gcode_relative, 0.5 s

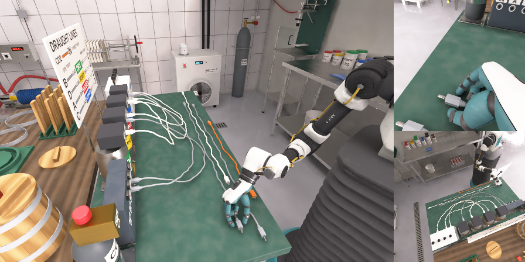R 454 -255 815, 21 49 -85, 92 -40 0, 15, tips 15 26 124, 15 68 126, 7 44 74, -10 40 66, -22 39 59. Base. Camera 793 -27 1444, -49 -67 -56, -80 60 -1

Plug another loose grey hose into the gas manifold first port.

G91 G1 X0.0 Y0.0 Z0.0 A0.0 B0.0 C0.0 S3.0
M100 (thumb) -0.6 6.6 0.0
M100 (index) -0.2 -11.0 0.6
